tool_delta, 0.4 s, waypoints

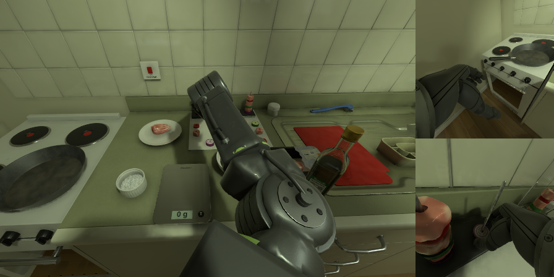R 27 465 790, -28 91 29, 72 0 70, 21, tips 12 16 105, 13 61 105, 6 38 53, -8 36 47, -18 35 43. L -500 287 -119, 17 88 44, 93 0 -37, 72, tips 13 3 104, 18 -82 105, 4 -82 105, -11 -82 102, -23 -83 89. Base. Head -58 40. Camera 498, 0 64 77, 100 0 0

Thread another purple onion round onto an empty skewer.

R491499492500500500505t500497500i500504500m500500500r500499500l501499501 L500500500500500500500i500500500m500499500l500500500 B500500500 E500500
